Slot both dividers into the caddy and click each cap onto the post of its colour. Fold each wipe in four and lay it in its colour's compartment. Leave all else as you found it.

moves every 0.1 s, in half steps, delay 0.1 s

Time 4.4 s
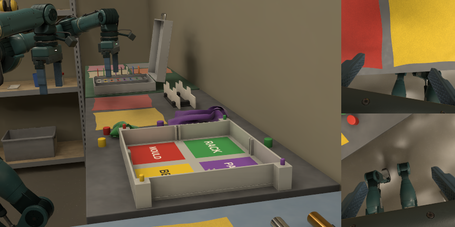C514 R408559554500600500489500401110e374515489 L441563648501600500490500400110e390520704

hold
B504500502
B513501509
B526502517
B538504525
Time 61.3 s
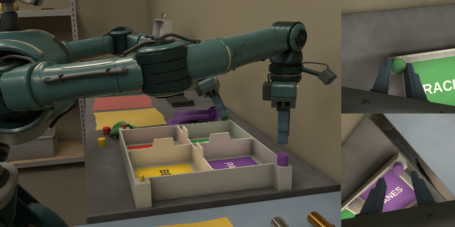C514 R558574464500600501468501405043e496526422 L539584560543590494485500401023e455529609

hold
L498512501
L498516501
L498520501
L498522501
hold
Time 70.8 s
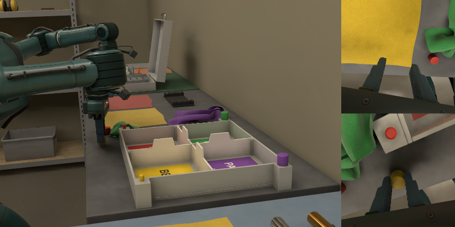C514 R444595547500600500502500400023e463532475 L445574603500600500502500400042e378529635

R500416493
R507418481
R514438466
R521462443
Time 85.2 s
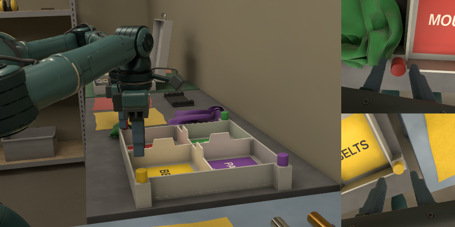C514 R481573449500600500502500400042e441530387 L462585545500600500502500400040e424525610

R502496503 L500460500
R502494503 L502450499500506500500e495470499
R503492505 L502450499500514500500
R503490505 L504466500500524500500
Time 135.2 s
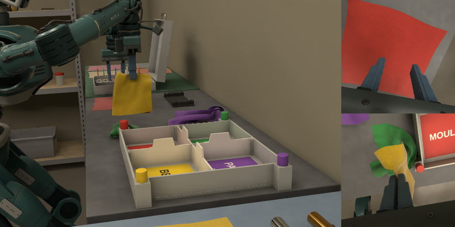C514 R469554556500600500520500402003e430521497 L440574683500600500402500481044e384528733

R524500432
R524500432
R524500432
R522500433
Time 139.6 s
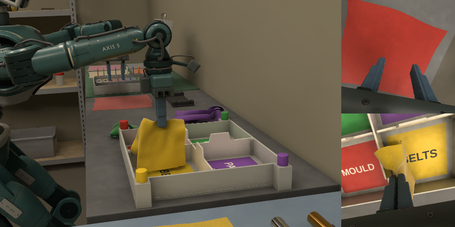C514 R490573493500600500520500402003e417531485 L440574683500600500402500481044e384528733

hold
hold
hold
hold
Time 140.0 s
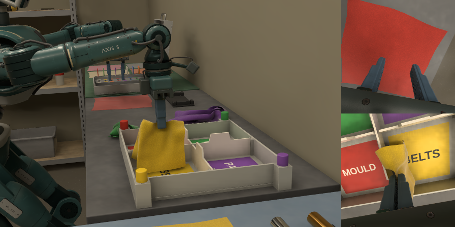C514 R490574494500600500520500402003e417531485 L440574683500600500402500481044e384528733

hold
hold
hold
hold
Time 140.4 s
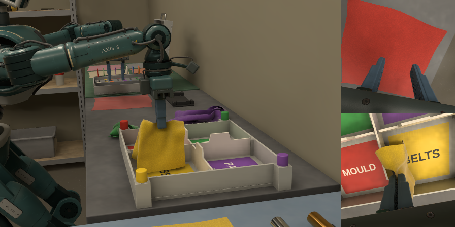C514 R490574494500600500520500402003e417531485 L440574683500600500402500481044e384528733

R501504495
R503510486
R505514478
R505518474
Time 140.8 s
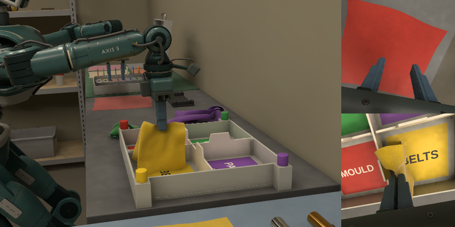C514 R491575491500600501520500402003e417531485 L440574683500600500402500481044e384528733

R504520472
R506522471
R507522473
R506522475
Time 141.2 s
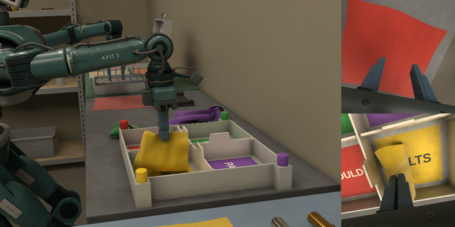C514 R492580485500600501520501402003e417533485 L440574683500600500402500481044e384528733

R506522475
R505524474
R505524474
R505524474
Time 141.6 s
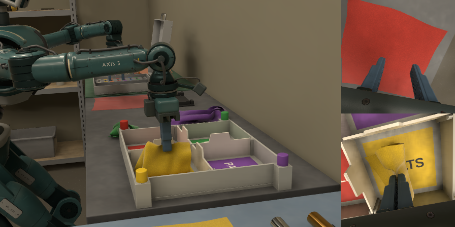C514 R493585479500600501520501402003e418534486 L440574683500600500402500481044e384528733

R504524476
R504526476497500499500
R504524476
R506526475
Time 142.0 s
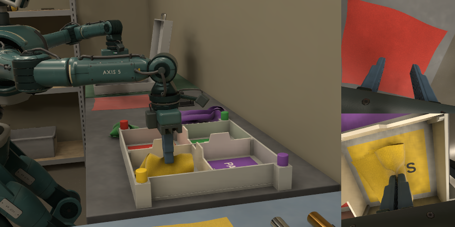C514 R494590474500600500520500402003e420535487 L440574683500600500402500481044e384528733

R505526478
R505526478
R504526476
R504524476
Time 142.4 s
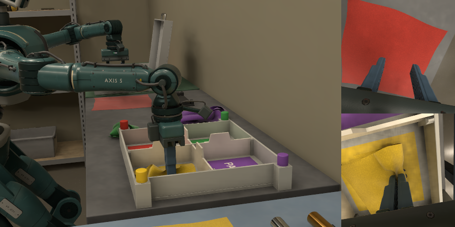C514 R495596469500600500520500402003e423537489 L440574683500600500402500481044e384528733

R505520481
R503514486
R501508490500502500500
hold
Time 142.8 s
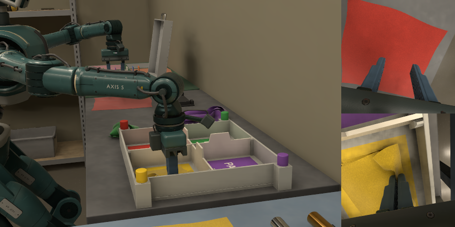C514 R496599466501600500519500402003e425539491 L440574683500600500402500481044e384528733

hold
hold
R500504496498500501510
R500502496498500501519
R500502496
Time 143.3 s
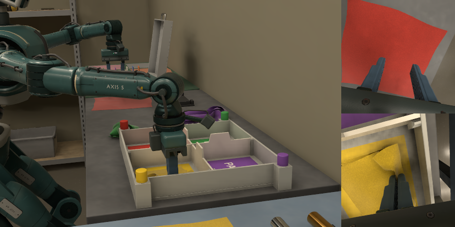C514 R496599465500600500519500402011e425539491 L440574683500600500402500481044e384528733

R501498497
R501494497
R501490495
R501486490
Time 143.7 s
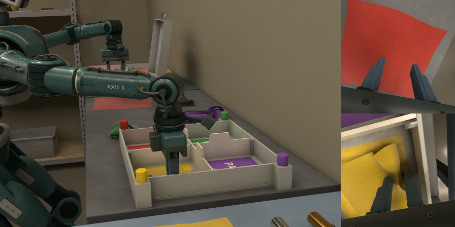C514 R496598465500600500519500402022e426538491 L440574683500600500402500481044e384528733

R501484490
R502478492500500500497
R503472493
R502460499
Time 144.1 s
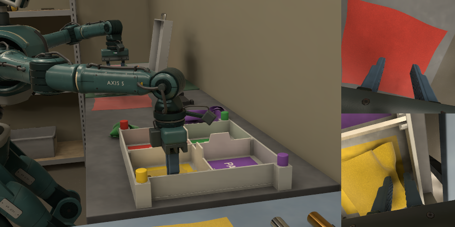C514 R496594463500600500519500402019e427537493 L440574683500600500402500481044e384528733

R499448505500498500512e492472495 Le500502500
R494434518
R494426532500500500525
R490430553
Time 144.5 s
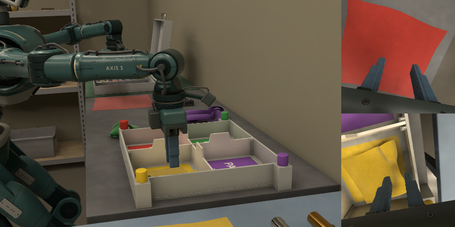C514 R496582465500600500520500402032e425531490 L440574683500600500402500481044e385528733

R485442565
R489466544
hold
R501500502
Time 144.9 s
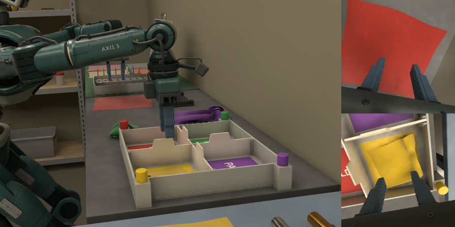C514 R493572475500600499519499402044e421529487 L440574683500600500402500481044e385528733

hold
hold
R500502500500492500500
R502506499500484500503
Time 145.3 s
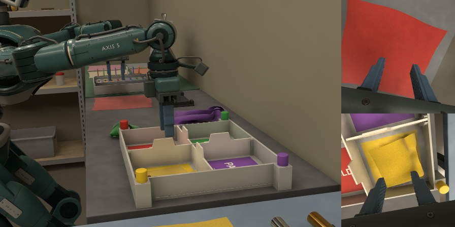C514 R494572475500600500522500402044e421529488 L440574683500600500402500481044e384528733

R501508497500474500500
R501508497500466500505
R500508496500464500500
R501510495499464498500
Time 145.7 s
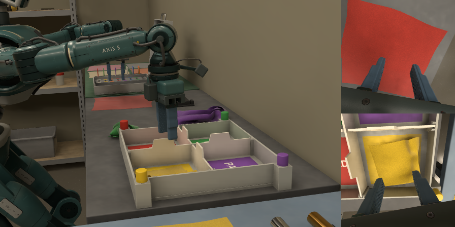C514 R494573475500600500543500410049e421530488 L440574683500600500402500481044e384528733

R502510496499464498500
R501510497500464500504
R500508496500464500500
R500510496500464500500
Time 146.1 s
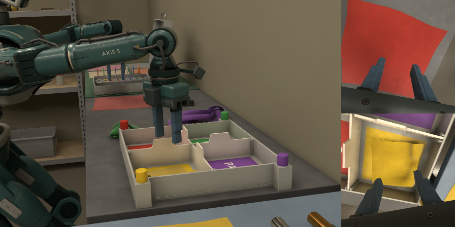C514 R494575474500600500566500425053e421531487 L440574683500600500402500481044e384528733

R501510495498464501500e499496503
R502508496497464499503
R501508497499464498500
R500510496500464500500
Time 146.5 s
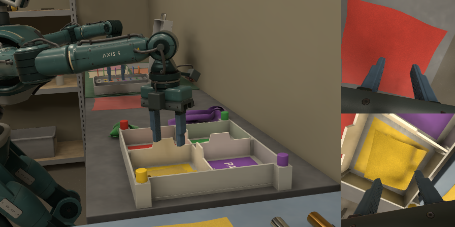C514 R494578473500600500584500446056e421531487 L440574683500600500402500481044e384528733

R502510496500464500500
R503508498500464500504
R501508497500464500500
R500510496499464498500
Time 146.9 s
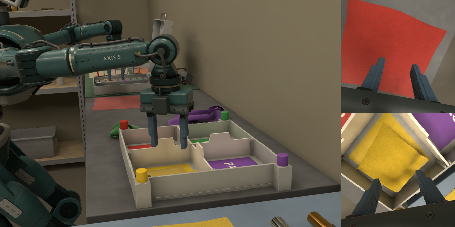C514 R494579472500600500596500471060e422531488 L440574683500600500402500481044e384528733

R500510496499464498500
R500510496498464501504
R501508497498464501500
R501510497500464500500
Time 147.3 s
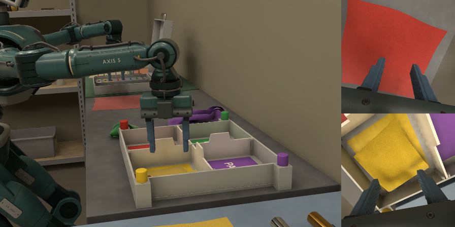C514 R494582471500600500600500498064e422532488 L440574683500600500402500481044e384528733

R501516495500466500500
R503524493499470498500
R502536492499482498500
R502546487500494500503
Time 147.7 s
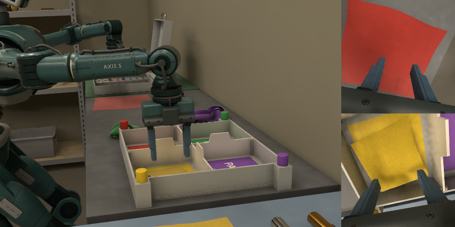C514 R495587470501600500598499519064e422534488 L440574683500600500402500481044e385528733

R503546489
R503536493e507506503
R500526493e505502501
R502520492500500500497
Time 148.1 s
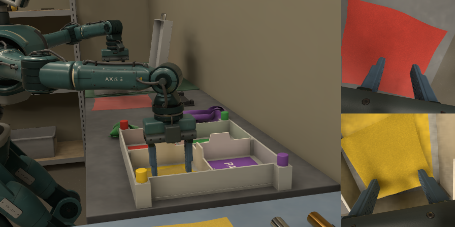C514 R495595468500600500598500520067e423536489 L440574683500600500402500481044e384528733

R502518492500500500509
R502516492
R501516490
R502516487
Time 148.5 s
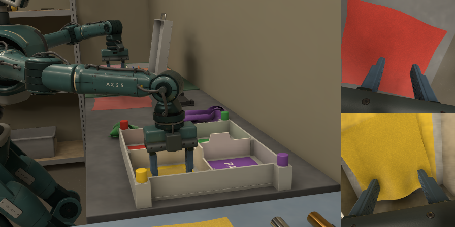C514 R496598466500600500598500520066e425538490 L440574683500600500402500481044e384528733

R502512485
R503514482
R502510487
hold
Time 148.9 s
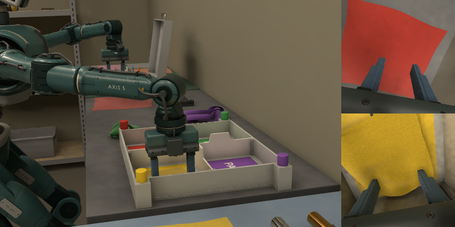C514 R496599464500600500598500520066e428538493 L440574683500600500402500481044e384528733

hold
R500492496
R500474496
R501450497
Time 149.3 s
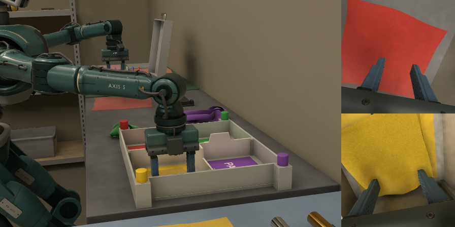C514 R496597463500600500598500519066e427537492 L440574683500600500402500481044e385528733

R500434500499500498497
R496432509
R492440521500500500493
R487450536
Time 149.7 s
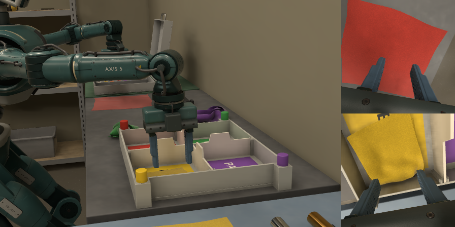C514 R495583465500600500598500519056e424532490 L440574683500600500402500481044e385528733

R485456549500500500492
R482460555e469486479
R481464558501500502496 Le501492497
R484472547
